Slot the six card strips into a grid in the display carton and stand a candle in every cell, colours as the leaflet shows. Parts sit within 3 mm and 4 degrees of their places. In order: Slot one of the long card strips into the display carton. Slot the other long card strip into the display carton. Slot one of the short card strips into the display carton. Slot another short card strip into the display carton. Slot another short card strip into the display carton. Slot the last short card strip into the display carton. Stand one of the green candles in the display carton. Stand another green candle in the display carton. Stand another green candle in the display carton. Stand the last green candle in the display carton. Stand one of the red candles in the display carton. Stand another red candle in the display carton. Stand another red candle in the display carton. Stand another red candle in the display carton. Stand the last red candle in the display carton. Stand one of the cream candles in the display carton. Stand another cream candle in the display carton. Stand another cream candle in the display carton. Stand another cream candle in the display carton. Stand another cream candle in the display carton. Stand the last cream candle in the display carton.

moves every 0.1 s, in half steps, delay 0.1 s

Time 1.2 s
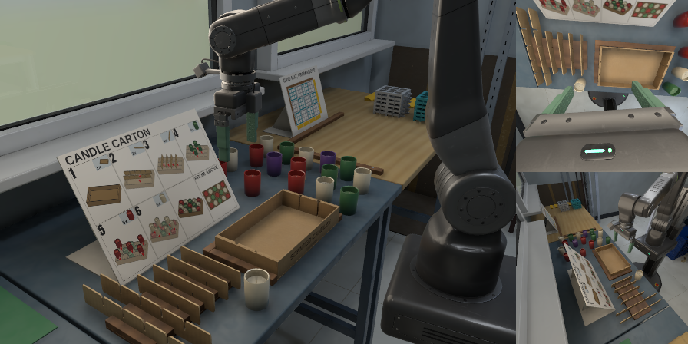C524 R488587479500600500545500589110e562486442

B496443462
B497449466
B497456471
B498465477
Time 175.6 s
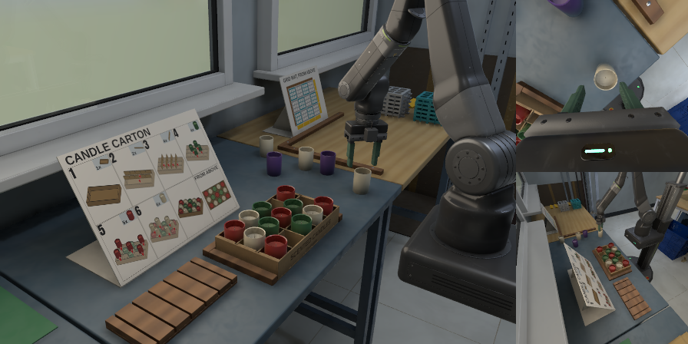C524 R572633563499600500598501518064e583495514

R505500505
hold
hold
hold
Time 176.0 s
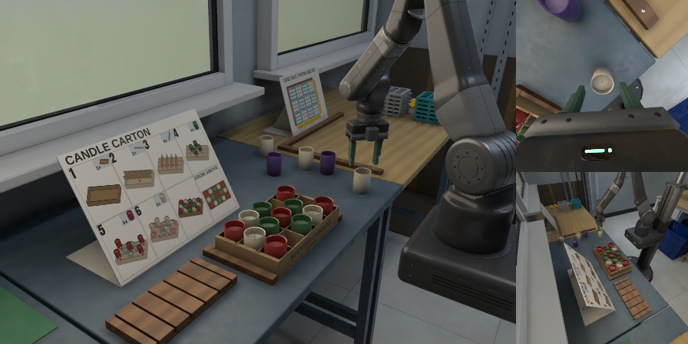C524 R573633564500600500598500518064e584496515

hold
R500498498
R499498496
hold
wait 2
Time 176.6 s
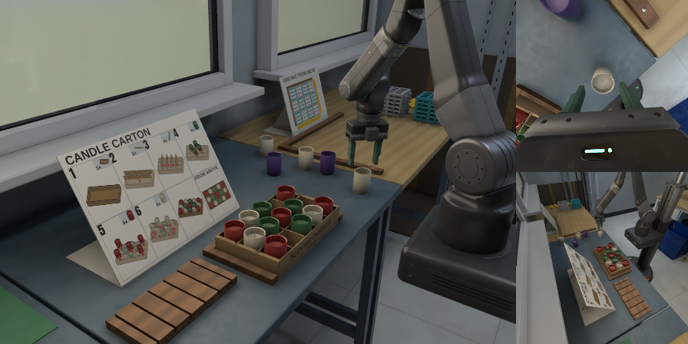C524 R573633564500600500598500518064e584496515

R503508496
R503520495
R501532494
R501538496
R500530498
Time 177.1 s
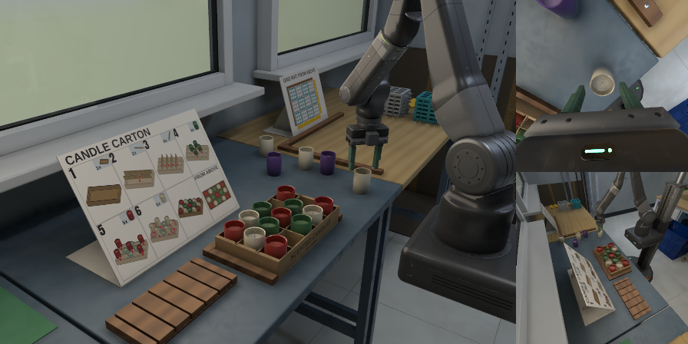C524 R573637563500600500598500518064e582498518

R500518498
R500508498
hold
hold
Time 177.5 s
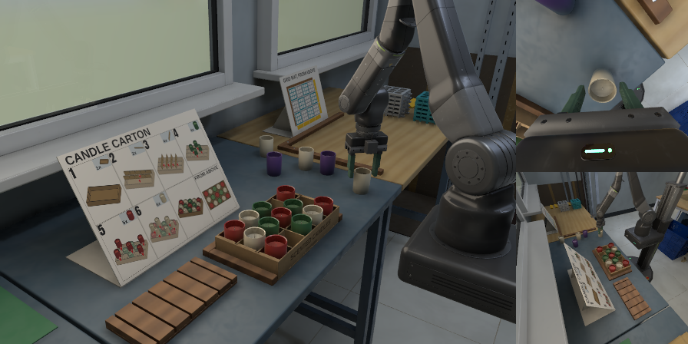C524 R573642563500600500598500518064e580501521

R502498498500500500476
hold
R500498498
hold
hold
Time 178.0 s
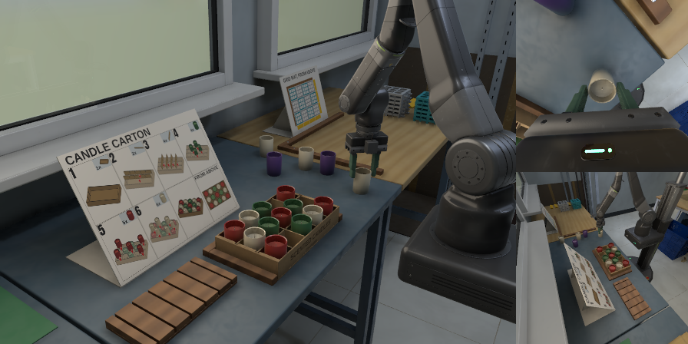C524 R573642563500600500598500518049e580501521

hold
R500496498
R500484498
R500468498
R500440498
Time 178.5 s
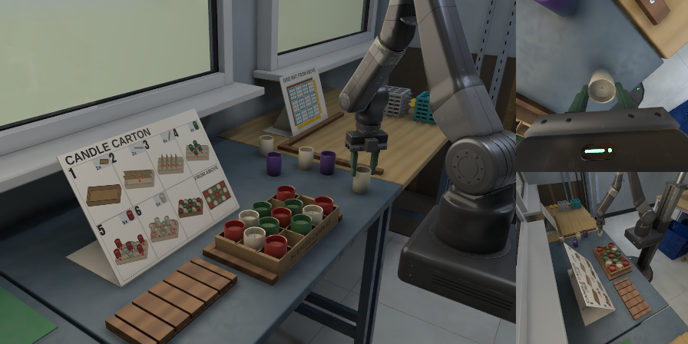C524 R573640563500600500598500518048e580500520

R497418495
R478416477
R457430459
R439456445
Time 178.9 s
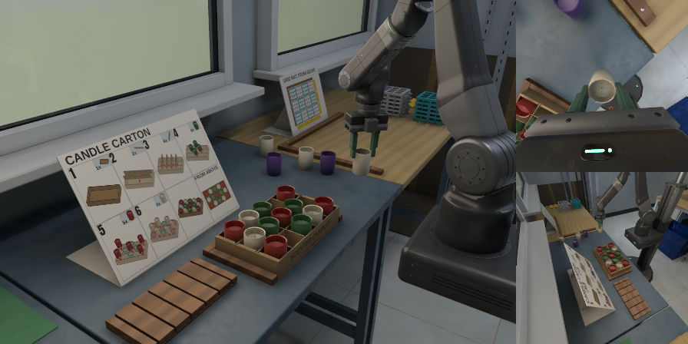C524 R570624560500600500598500518048e586492508

R429478437
R424492432
R422500432
R422504432
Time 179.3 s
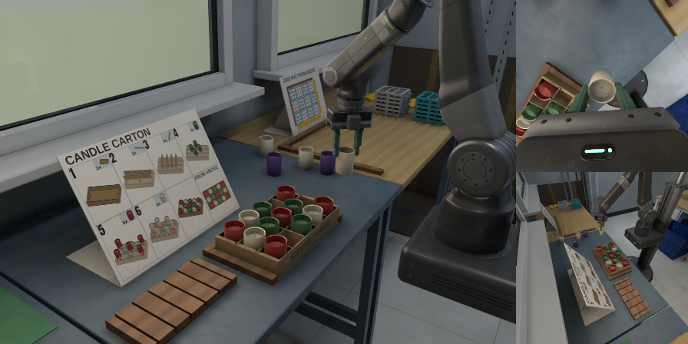C524 R552619545500600500598500518048e583489495

R424504432
R423504434
R425504436
R436504443
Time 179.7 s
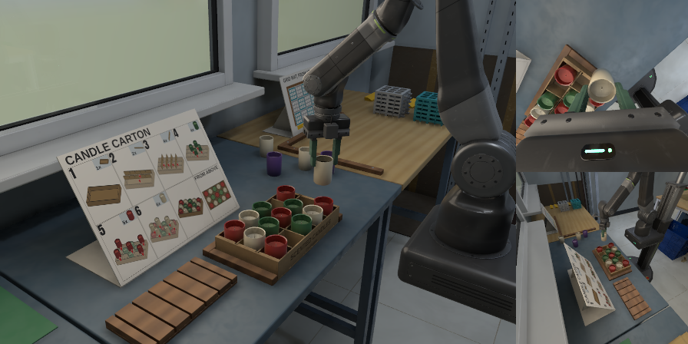C524 R537620532500600500598500518048e578489490

R448502453
R463502468
R477500481
R491500492500502500500
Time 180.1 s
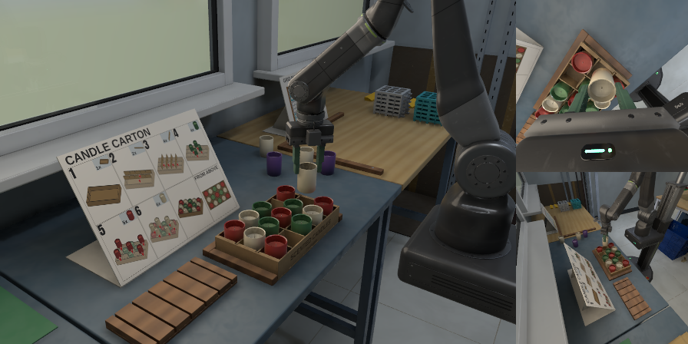C524 R527621523500600500598500518048e573490486

R498498498
hold
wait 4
R504498501
hold
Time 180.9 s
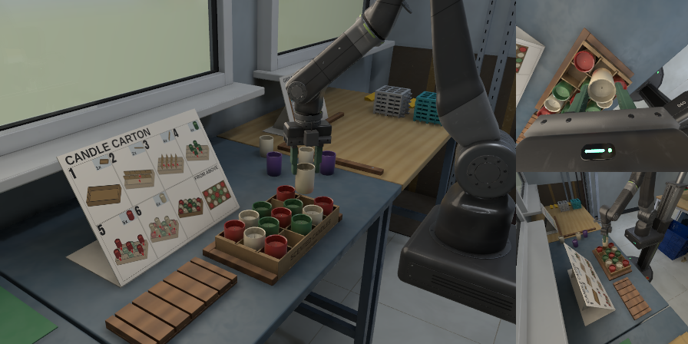C524 R526621523500600500598500517048e572491486

hold
hold
R500514498
R501528496500498502500
R501536496
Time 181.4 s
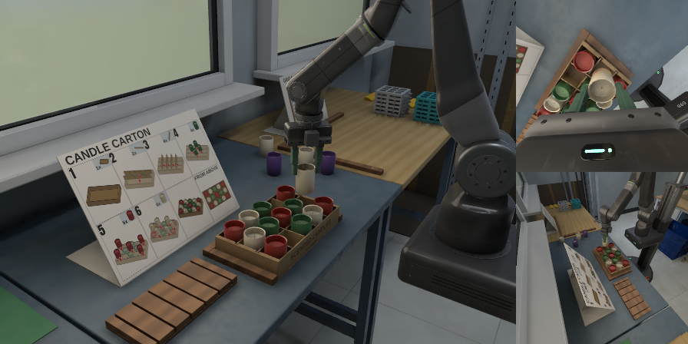C524 R526622523500600500598500517048e571491486

R502538498
R502538498
R502538498
R502542498
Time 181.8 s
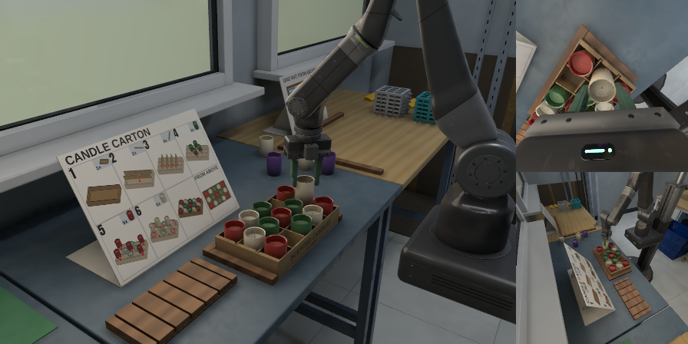C524 R526631522499600500598501518048e565495489

R502544500
R502534500
R502520500
R502508498
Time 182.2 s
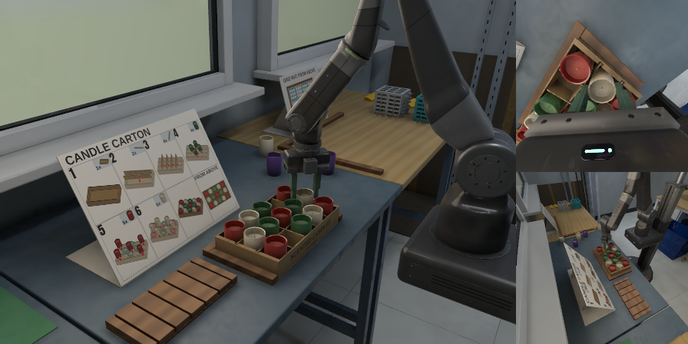C524 R526640523499600500598501518048e557500492

hold
hold
R502500498498500500516
hold
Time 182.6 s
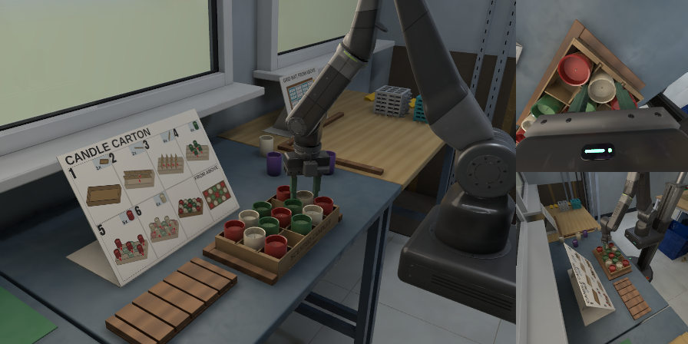C524 R526641522499600500598501518048e556500492

hold
hold
hold
hold
R500492500
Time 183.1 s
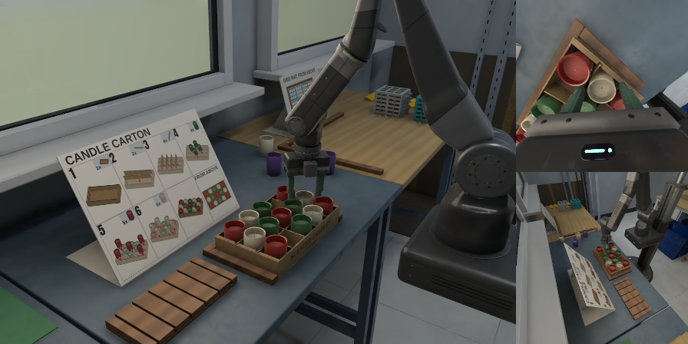C524 R526641522500600499598501518064e556500492

R500476500
R504458511
R506442532
R509448559
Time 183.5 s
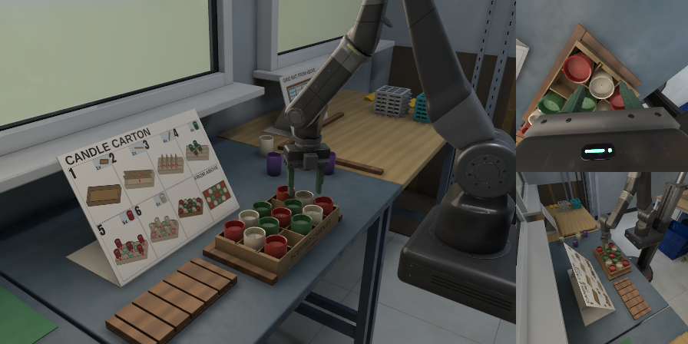C524 R527635524500600499598501518064e560498491

R512470584
R511492600
R512502604
R512504602
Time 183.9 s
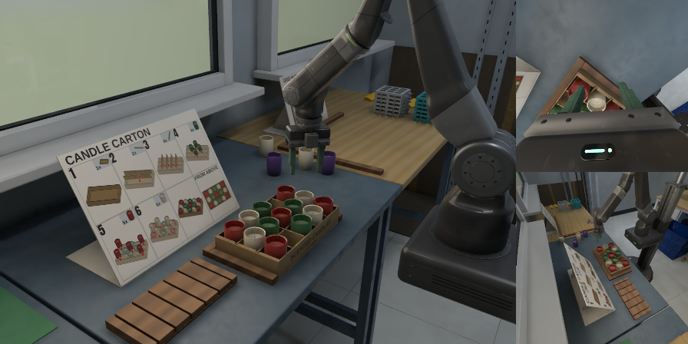C524 R529629543499600499598501518064e565497498

R512504602
R512504602
R513504600
R513504600
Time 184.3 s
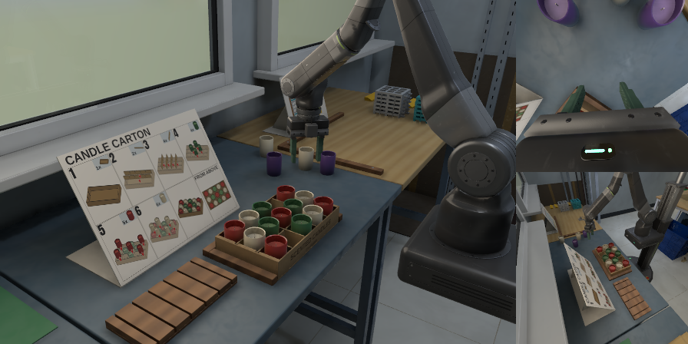C524 R531631566499600499598501518064e564503512

R513504600502500498500
R513506600
R511504600
R510504594
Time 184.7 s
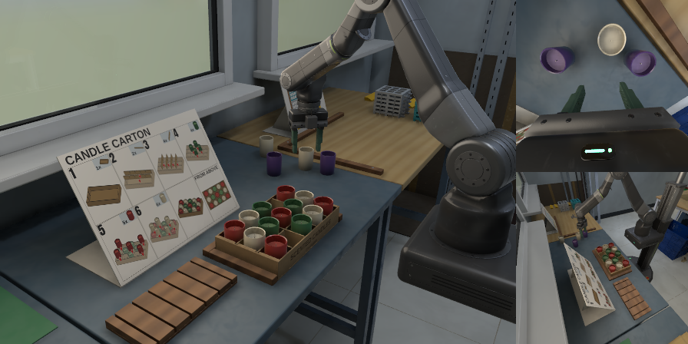C524 R534632589500600499598500518064e564511525

R509502579
R507502558
R505500538
R504500519
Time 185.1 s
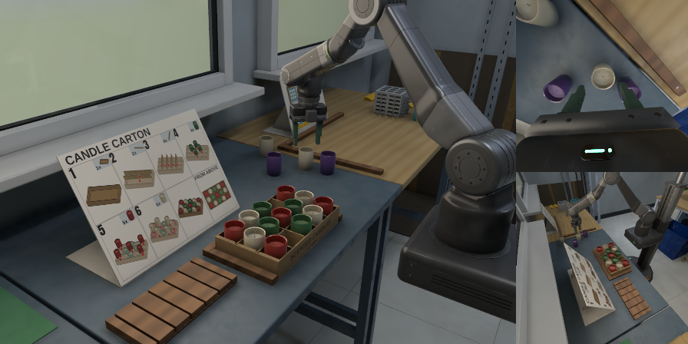C524 R535633605500600499598500518064e564519535

hold
R500498498
hold
hold
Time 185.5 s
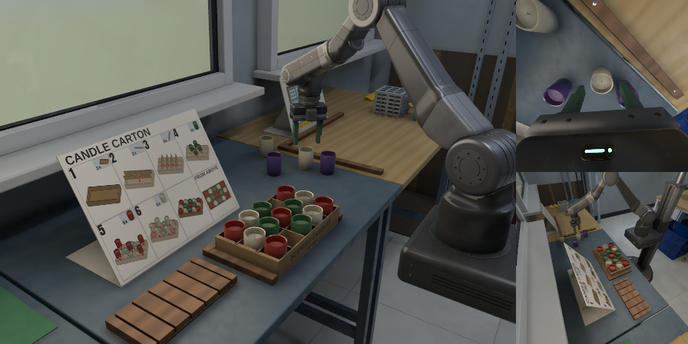C524 R536633607500600500598500518064e565520537

hold
hold
R499498496
hold
R499498496
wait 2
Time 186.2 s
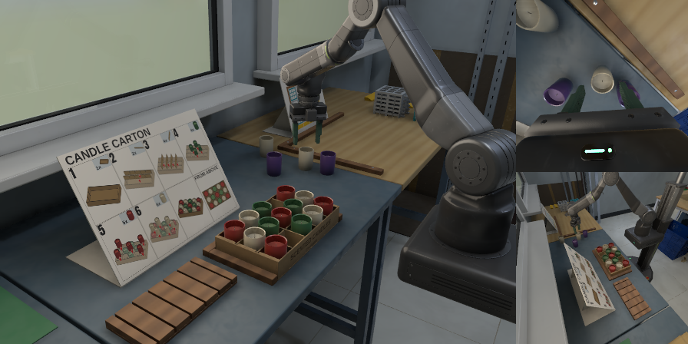C524 R535633606500600500598500518064e564520537

R503508496
R503520496
R501532496
R500536498
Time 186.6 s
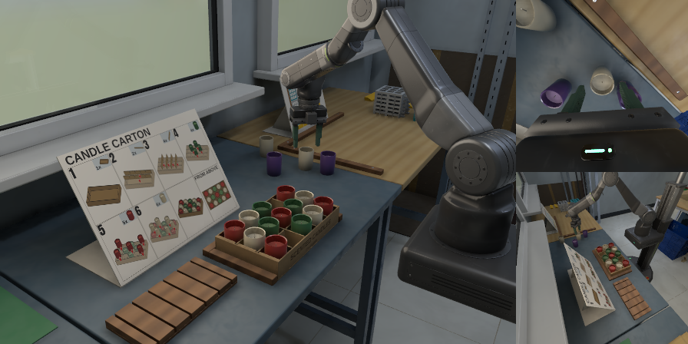C524 R536636606500600500598500518064e564521537

R500530498502500500500
R500518498
R500506498
hold
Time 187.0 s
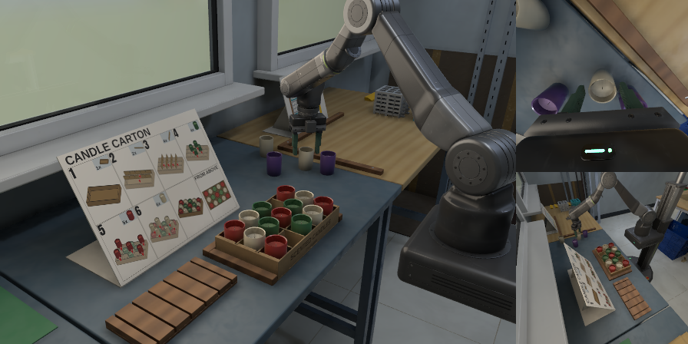C524 R536642606500600500598500518064e562524539

hold
R500498498500500500476
hold
hold
hold
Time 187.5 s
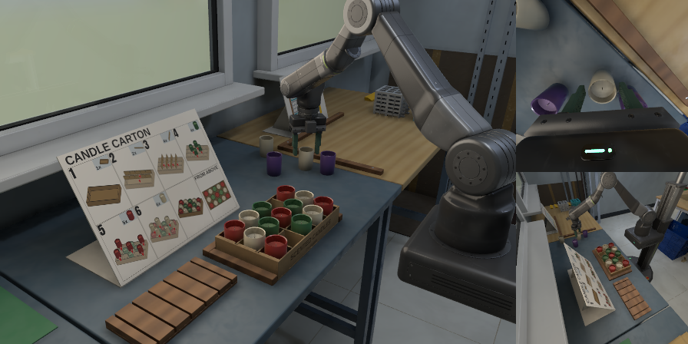C524 R536642606500600500598500518052e562524539

hold
hold
R501490496
R501474496
R500446498
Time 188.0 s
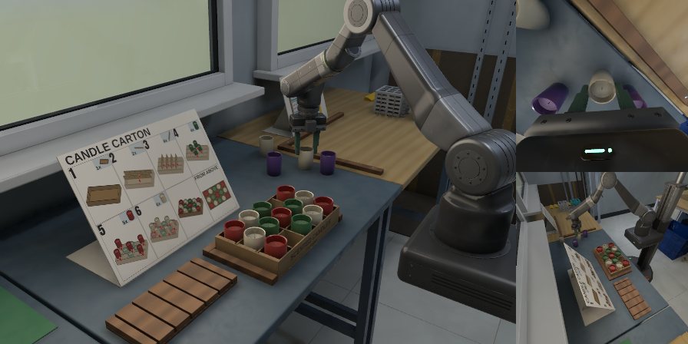C524 R536641606500600500598500518049e562524539

R500418498
R494410478
R482422446
R474446417
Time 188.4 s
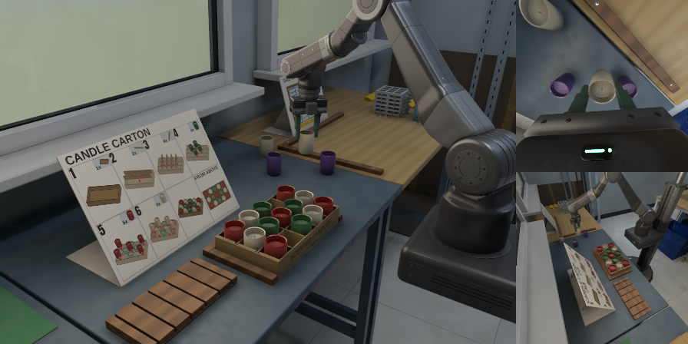C524 R535625603500600500598500518049e566516533

R468470402
R467488398
R467496398
R468498396
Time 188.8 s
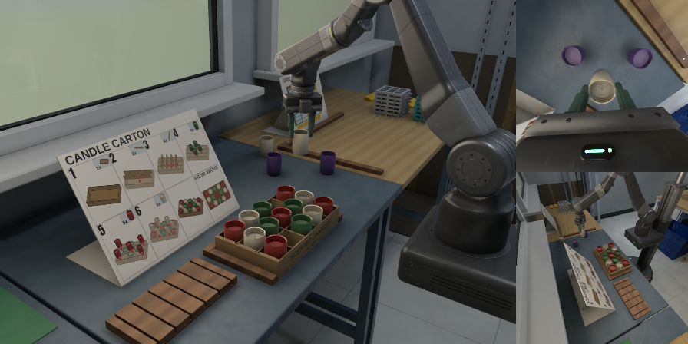C524 R527619582500600501598500518049e566506519

R468500396
R468502396
R468502396
R465500397
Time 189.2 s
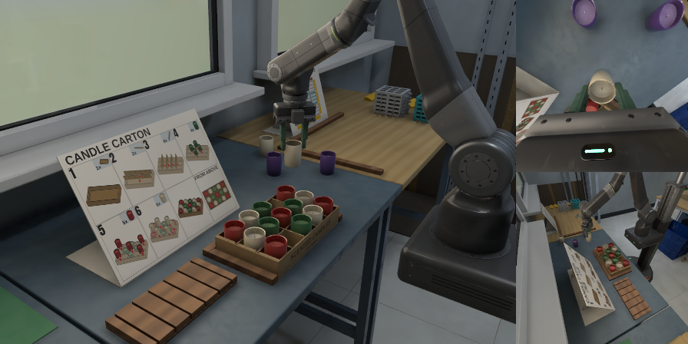C524 R520620559500600501598500518049e564500507

R467500398
R467500398
R467502398
R470502404
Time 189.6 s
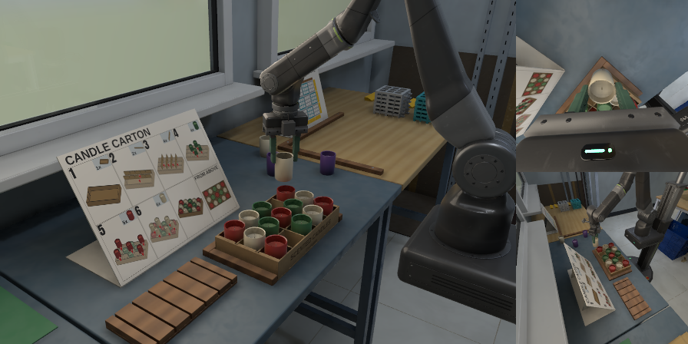C524 R512620537500600501598500518049e563497495

R476500416
R482500437
R487500461
R494498478
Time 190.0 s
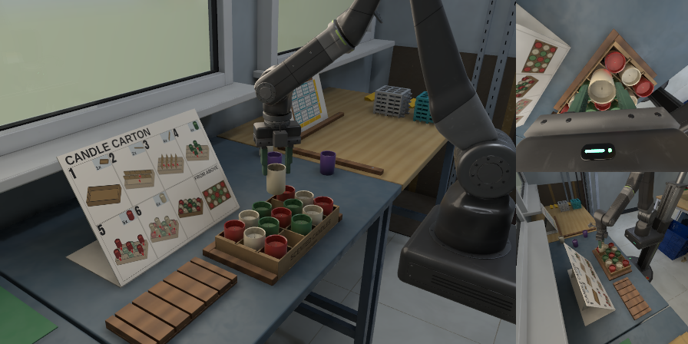C524 R507621520500600500598500518049e561496485

hold
hold
hold
hold
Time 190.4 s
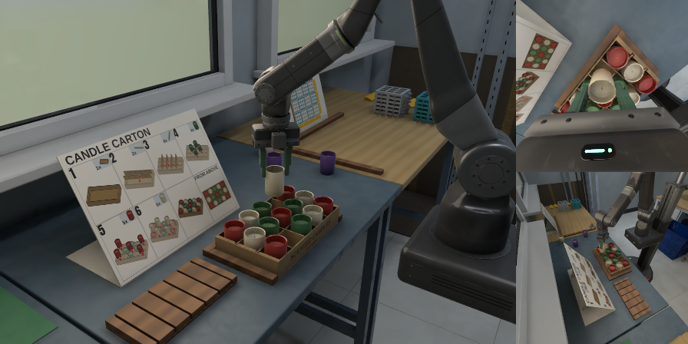C524 R506621519500600500598500518049e561496485

hold
R504498503
hold
hold
hold
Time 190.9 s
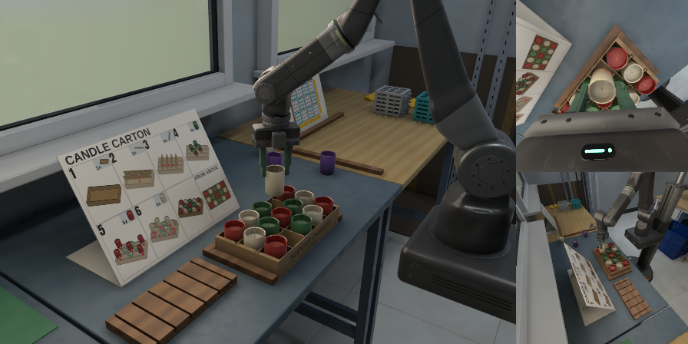C524 R507621519500600500598500518049e561496485

R502512498
R502526498
R502536498
R500538498500502502500
R502538498
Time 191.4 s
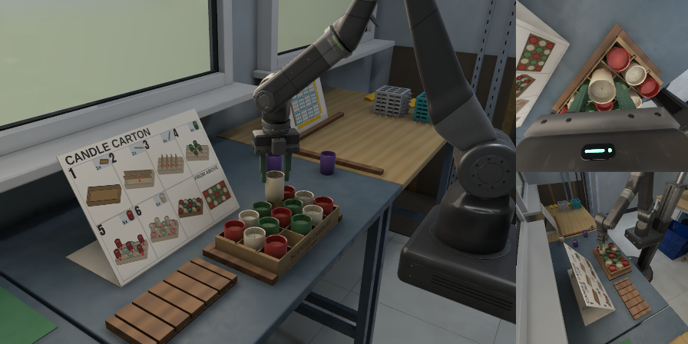C524 R506626519500600500598500518049e558498486

R504538499
R502542500
R502544500
R502534498
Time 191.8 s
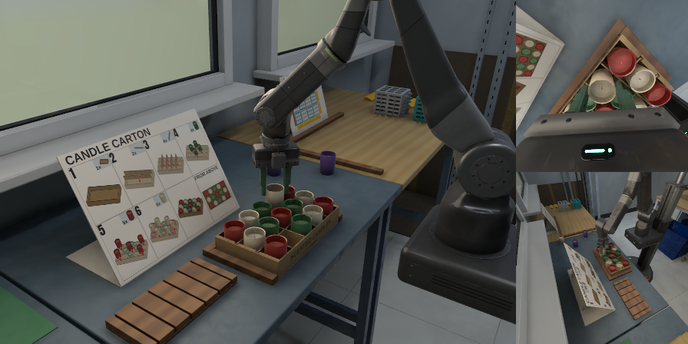C524 R506637519500600500598500517049e550503488

R502520498
R502508498
hold
hold
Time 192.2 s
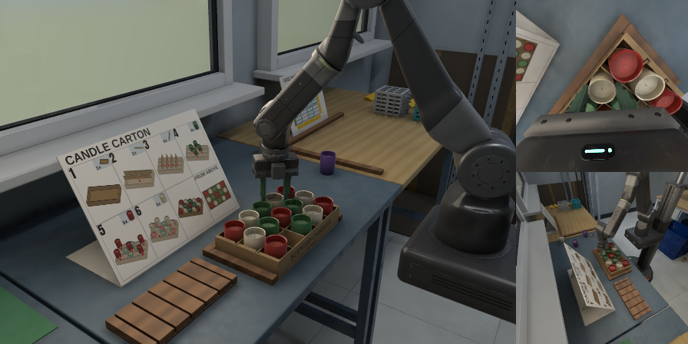C524 R506641519500600500598500517049e548505489

R502500500500500500515
hold
hold
hold
hold
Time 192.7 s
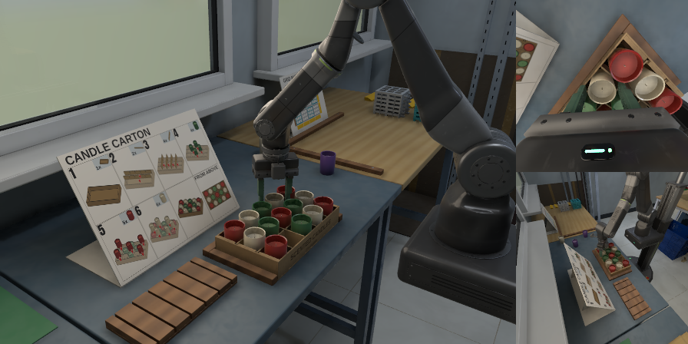C524 R506641519500600500598500517064e548505489

hold
R502488500
R502472500
R500450508
R502428523
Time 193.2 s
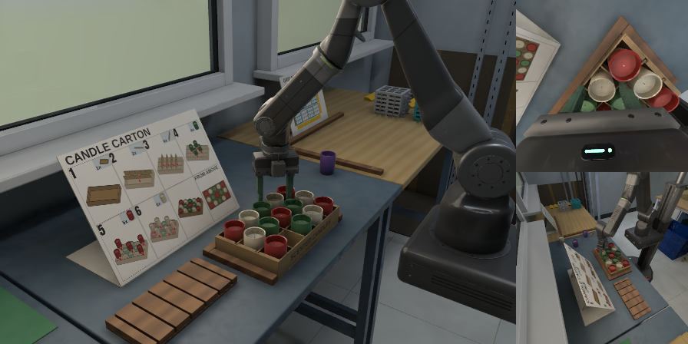C524 R507639519500600500598500518064e550504488

R500432551
R500460584502500500500
R498488606
R498502612502500500500
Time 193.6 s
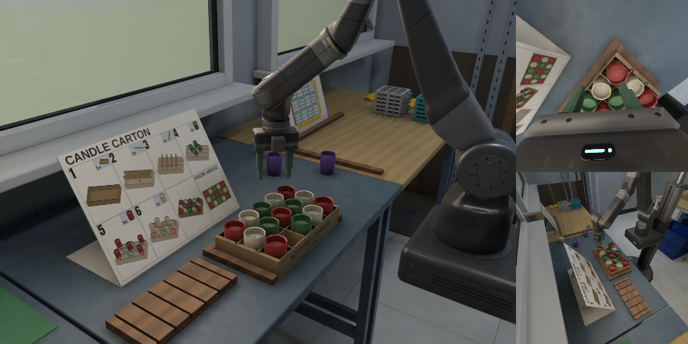C524 R506626533499600501598501518064e556501495

R500506612504500501500
R499506610
R499506610504498499500
R498506612
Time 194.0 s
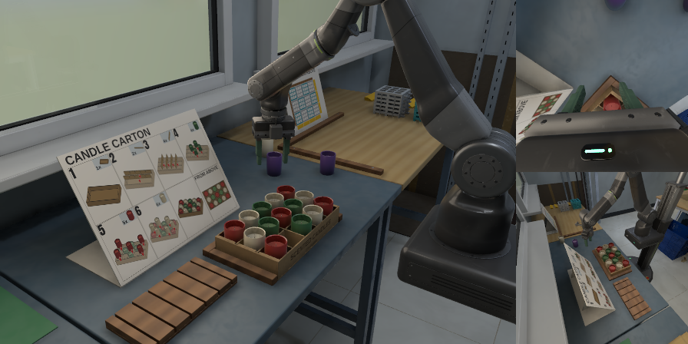C524 R506627555499600502598501518064e554506505

R499506610504500501500
R499506610
R499506610504500501500
R499506610506500501500
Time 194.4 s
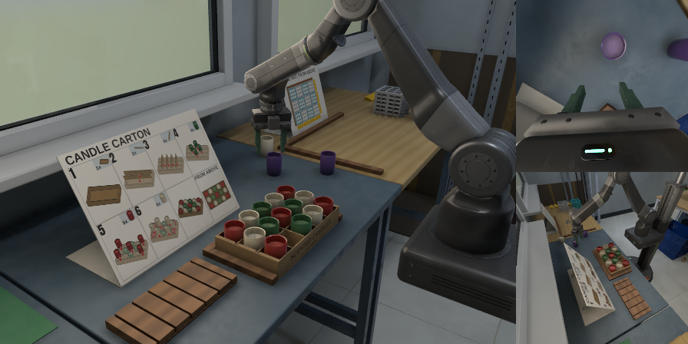C524 R505629579499600504598500518064e551515518

R499506610
R499506610504500501500
R497506609
R497506609504500501500
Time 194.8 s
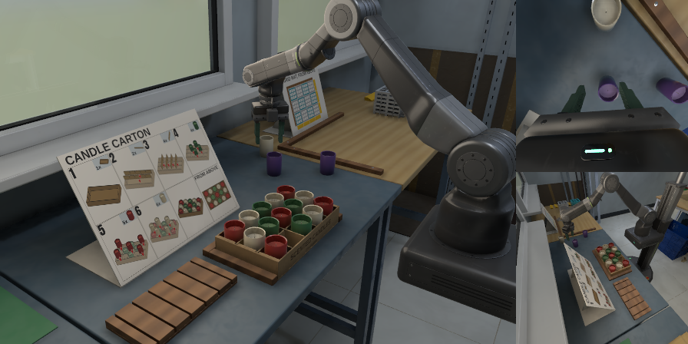C524 R505631604499600506598500518064e550528532

R498506602
R499506589504500501500
R499502569
R499500545
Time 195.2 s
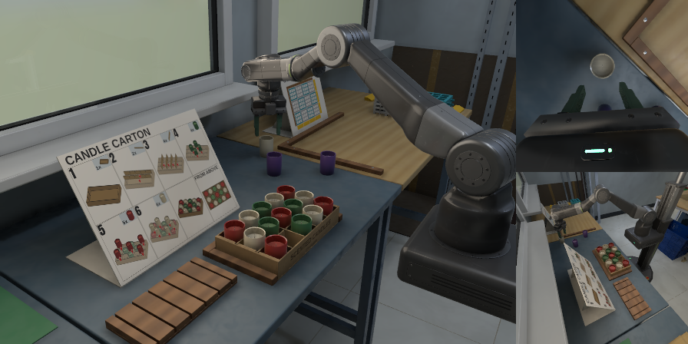C524 R504632627499600507598500518064e548547545

R500500520
R501500506
R500496500
hold
